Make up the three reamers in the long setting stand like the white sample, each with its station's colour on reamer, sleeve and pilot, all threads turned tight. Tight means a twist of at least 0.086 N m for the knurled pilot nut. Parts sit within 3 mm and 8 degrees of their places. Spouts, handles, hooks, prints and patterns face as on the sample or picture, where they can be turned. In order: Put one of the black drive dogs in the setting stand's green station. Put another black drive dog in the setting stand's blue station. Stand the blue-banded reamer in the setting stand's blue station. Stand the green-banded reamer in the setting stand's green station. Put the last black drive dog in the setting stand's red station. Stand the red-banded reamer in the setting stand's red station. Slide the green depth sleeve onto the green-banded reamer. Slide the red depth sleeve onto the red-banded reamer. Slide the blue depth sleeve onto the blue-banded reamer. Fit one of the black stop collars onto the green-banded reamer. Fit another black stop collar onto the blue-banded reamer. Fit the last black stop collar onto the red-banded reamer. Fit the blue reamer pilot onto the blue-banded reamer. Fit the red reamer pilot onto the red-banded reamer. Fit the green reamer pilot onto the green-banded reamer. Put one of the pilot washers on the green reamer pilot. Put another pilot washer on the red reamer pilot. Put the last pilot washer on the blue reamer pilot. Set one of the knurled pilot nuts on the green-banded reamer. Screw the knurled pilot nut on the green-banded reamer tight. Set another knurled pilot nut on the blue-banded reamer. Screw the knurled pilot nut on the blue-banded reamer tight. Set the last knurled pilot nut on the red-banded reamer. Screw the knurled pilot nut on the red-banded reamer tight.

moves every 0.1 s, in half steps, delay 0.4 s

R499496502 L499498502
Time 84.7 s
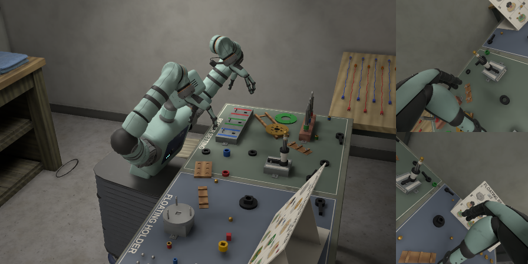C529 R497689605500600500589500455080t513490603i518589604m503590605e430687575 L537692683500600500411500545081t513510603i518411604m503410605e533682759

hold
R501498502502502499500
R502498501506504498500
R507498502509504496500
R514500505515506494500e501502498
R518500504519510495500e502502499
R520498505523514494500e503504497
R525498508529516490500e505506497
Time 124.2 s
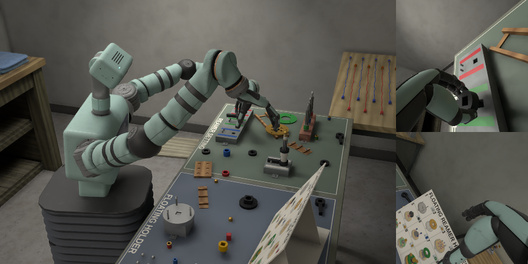C529 R534645517500600500600500492080t513490603i518589604m503590605e458651510 L540745728486599497521500402029t513482604i520440605m505441605e478679711

L498510501
L498510501501500502500
L496512501
L496514499
L496512499
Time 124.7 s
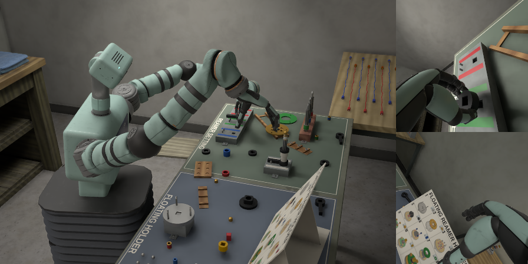C529 R534645517500600500600500492080t513490603i518589604m503590605e458651510 L540747728484599497522500402029t513482604i520440605m505441605e479681710

L496508499500500500500
L498502499
hold
hold
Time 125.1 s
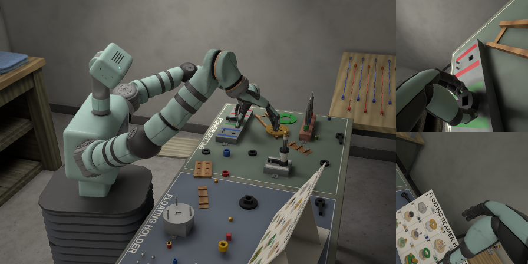C529 R534645517500600500600500492080t513490603i518589604m503590605e458651510 L540751729484599497522500402029t513482604i520440605m505441605e480683710

hold
L496500501t501483496i499509498m500507498
Lt500494499i500503499m500503499
Lt500501500i500499500m500499500
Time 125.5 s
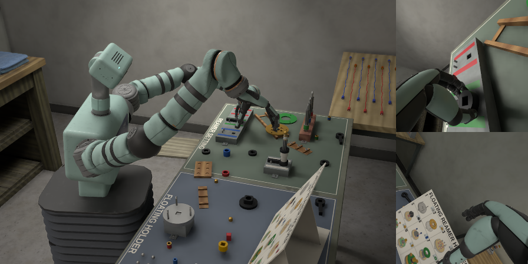C529 R534645517500600500600500492080t513490603i518589604m503590605e458651510 L540752728484599497522500402029t513482604i520440605m505442605e480683709

Lt500501500m500499500
Lt500501500i500498500m500498500
Lt500502500i500497500m500498500
Lt500505500i500493500m500494500
Lt500510499i500486500m500489500
Lt500508500i499485500
Lt500505500i499487500
Lt500501500i499492500
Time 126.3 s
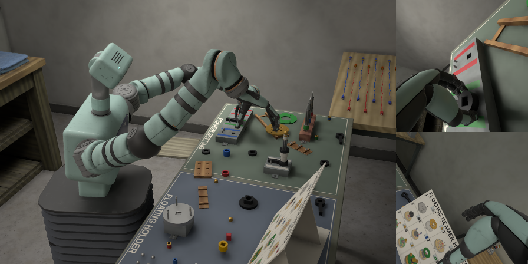C529 R534645517500600500600500492080t513490603i518589604m503590605e458651510 L540752728484599497522501402033t513485605i520439605m505439605e480683709

Li500496500
L498494501i500499500
L498476501i501501500
L498456499i501505500
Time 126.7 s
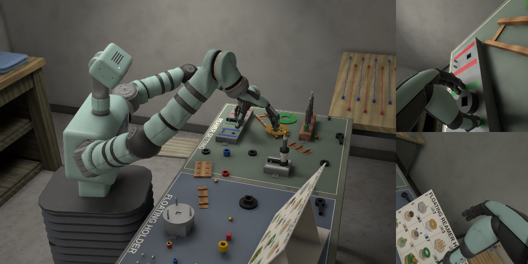C529 R534645517500600500600500492080t513490603i518589604m503590605e458651510 L539752728484599497522501402055t513494604i519423605m505429605e480683709

L498444501500506500500i501506500
L501440504499512498500i500505500
L504434507499522498500i500503500
L507432511501530496500
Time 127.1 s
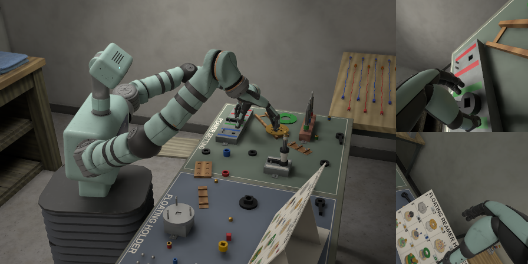C529 R534645517500600500600500492080t513490603i518589604m503590605e458651510 L540748729484599497522500402055t513493604i520423605m505428605e480681710

L509432512501534496500
L510432514501534496500e479470514
L510430514498536494500
L509428512498536494500
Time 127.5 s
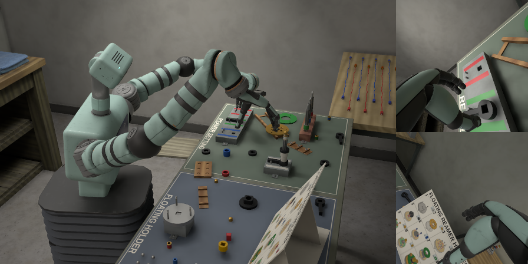C529 R534645517500600500600500492080t513490603i518589604m503590605e458651510 L541734730485599499506500400052t513493604i520428605m505428605e475674714

L509430512499534496500
L507434513499532496500
L505448511499526496500
L502466508499518498500
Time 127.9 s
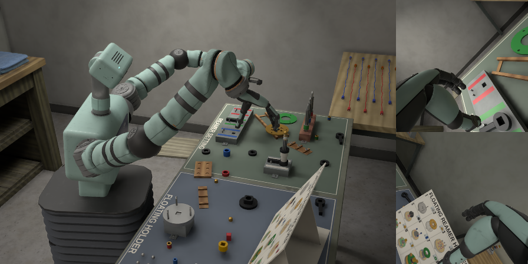C529 R534645517500600500600500492080t513490603i518589604m503590605e458651510 L544720734489599502479500402052t513493604i520428605m505428605e469668718

L501482502
hold
hold
L498496499
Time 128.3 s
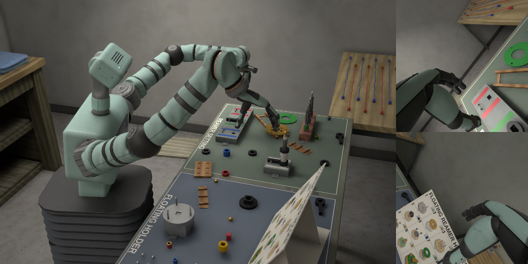C529 R534645517500600500600500492080t513490603i518589604m503590605e458651510 L546709736492600503460500408052t513493604i520428605m505428605e464665721

hold
B500501495
B499503487
B498506478
B498508469
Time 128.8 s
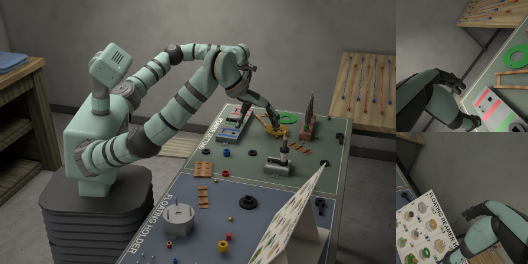C529 R534645517500600500600500492080t513490603i518589604m503590605e458651510 L546708736492600503460500408052t513493604i520428605m505428605e464665721

B498510460
B497512451
B497514444
B497515438
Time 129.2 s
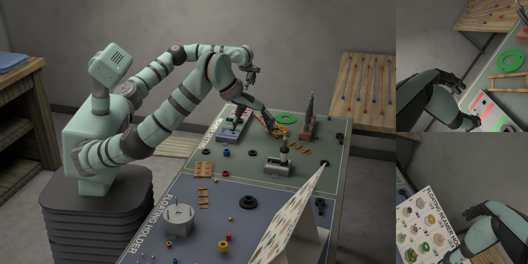C529 R528645511500600500599500486080t513490603i518589604m503590605e451651508 L553708729492600504454500411052t513493604i520428605m505428605e471665719

B497517433
B496518428
B496519424
B496520421
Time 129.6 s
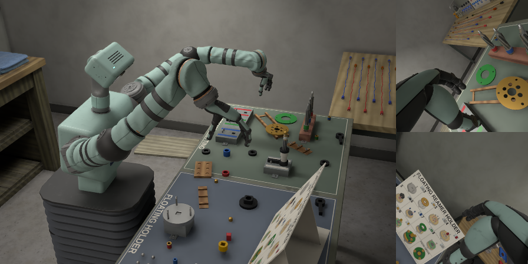C529 R509645497500600500595500470080t513490603i518589604m503590605e432651507 L570708707493600505440500420052t513493604i520428605m505428605e487665711

B496520420
B496520420
B496520421
B496519423
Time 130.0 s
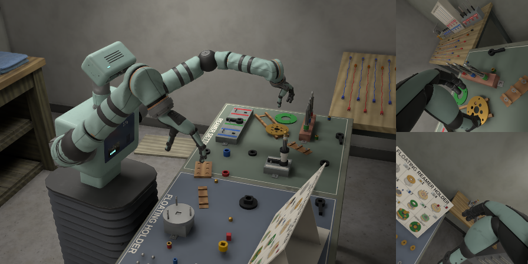C529 R479645482500600500586500448080t513490603i518589604m503590605e407651510 L587708673494600507423500436052t513493604i520428605m505428605e507665696

L498498501499500498500 B496518425
B496518429
L496496501 B497517434
B497515441
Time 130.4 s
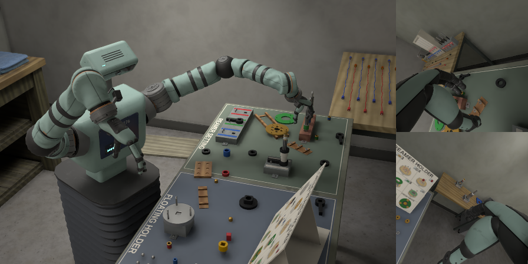C529 R445645475500600500571500429080t513490603i518589604m503590605e382651519 L596708634496600508410500456052t513493604i520428605m505428605e524665675

B497513448
B497511455
B498509463
B499507472
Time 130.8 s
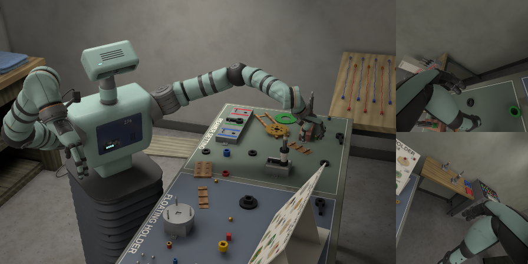C529 R419645475500600500557500418080t513490603i518589604m503590605e367651528 L596708604498600508404500473052t513493604i520428605m505428605e532665660

B499505481
B499502491
hold
hold
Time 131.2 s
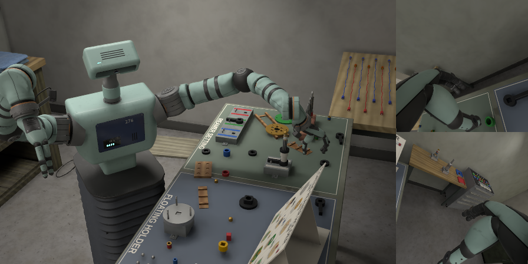C529 R399645479500600500545500411080t513490603i518589604m503590605e353651540 L593708582499600508401500486052t513493604i520428605m505428605e537665644

hold
hold
hold
L501508502500506500500
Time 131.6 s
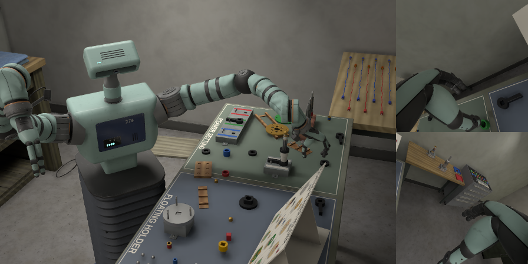C529 R397645479500600500543500410080t513490603i518589604m503590605e352651541 L592708579499600508401500488052t513493604i520428605m505428605e538665642

L505522503498514501500
L511540503496522499500
L515554502496530499500
L517562502496534501500
L519564501494536502500
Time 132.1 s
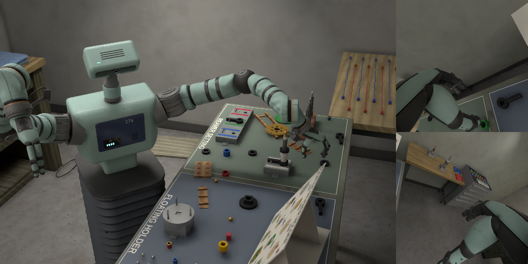C529 R397645479500600500544500410080t513490603i518589604m503590605e352651541 L592710579500600508400500491052t513493604i520428605m505428605e538666644

L519564503494536502500
L519562501494534502500
L519562501494534502500
L517560502494532502500
